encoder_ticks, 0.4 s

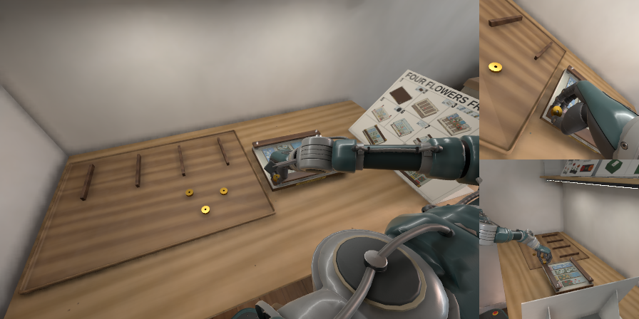R joints 67 110 -90 136 44 -49 67, 349 -392 63, 0 1 -100, 94 -34 0, 14, tips 14 30 124, 24 60 125, 5 59 125, -10 43 56, -22 42 51. Torso joints 635. Base. Head -38 46. Camera 114 -54 557, 55 -42 -72, -61 -79 0
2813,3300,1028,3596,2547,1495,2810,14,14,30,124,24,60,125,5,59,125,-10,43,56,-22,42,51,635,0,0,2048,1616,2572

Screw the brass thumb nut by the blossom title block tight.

2826,3266,1025,3615,2509,1372,2961,0,25,64,108,19,37,115,6,45,117,-10,43,55,-21,41,51,635,0,0,2048,1617,2572
